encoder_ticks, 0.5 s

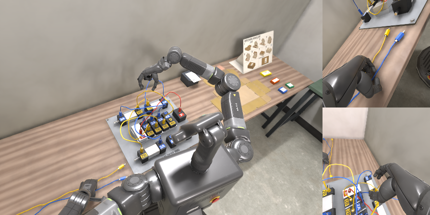R joints 109 25 -83 76 116 -69 6, 509 7 1151, -24 18 -95, 60 80 0, 45, tips 15 16 124, 23 76 125, 7 77 125, -9 41 66, -21 39 60. L joints 61 115 -110 134 44 -12 22, 199 394 798, -3 1 -100, -93 36 4, 8, tips 17 -31 106, 18 -63 108, 6 -43 74, -10 -40 66, -21 -39 60. Torso joints 274. Base. Camera -171 291 1863, 56 -32 -76, -39 -92 10
3292,2333,1106,2913,3371,1263,2111,45,15,16,124,23,76,125,7,77,125,-9,41,66,-21,39,60,2743,3360,798,3573,2547,1909,2302,8,17,-31,106,18,-63,108,6,-43,74,-10,-40,66,-21,-39,60,274,0,0,2048

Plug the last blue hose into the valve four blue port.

3292,2332,1106,2913,3371,1264,2111,45,15,16,124,23,76,125,7,77,125,-9,41,66,-22,40,59,2779,3367,768,3569,2531,1896,2325,6,17,-33,106,18,-61,107,7,-43,74,-9,-40,66,-21,-39,59,274,0,0,2048
